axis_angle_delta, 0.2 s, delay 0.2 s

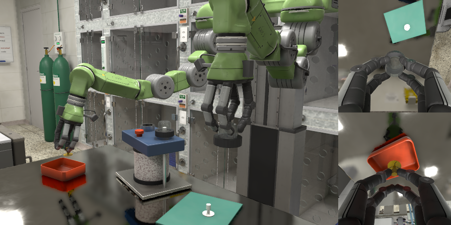R 724 -307 998, 33 -6 -94, 16 99 0, 7, tips 18 -11 146, 18 11 146, -18 6 144, -18 -6 144. L 648 322 1167, 0 0 -100, -100 2 0, 17, tips 19 16 145, 18 -17 145, -18 -16 145, -18 16 145. Base. Camera 1164 696 1315, -67 -72 -19, -73 68 0

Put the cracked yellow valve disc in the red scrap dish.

right position: 0.4 -0.4 -0.6; rotation: -0.29 -0.85 -0.45 0.6; gripper: 0.0; thumb: 0.0 0.9 -0.4; index: 0.0 -1.3 -0.5; middle: 0.0 -0.8 -0.3; ring: 0.0 0.8 -0.3
left position: 0.0 0.0 0.0; rotation: -0.85 0.53 -0.02 0.1; gripper: 0.1; thumb: 0.0 -0.7 -0.2; index: 0.2 1.2 -0.4; middle: 0.2 0.8 -0.3; ring: 0.2 -1.0 -0.4
base: 0.0 0.0 0.0
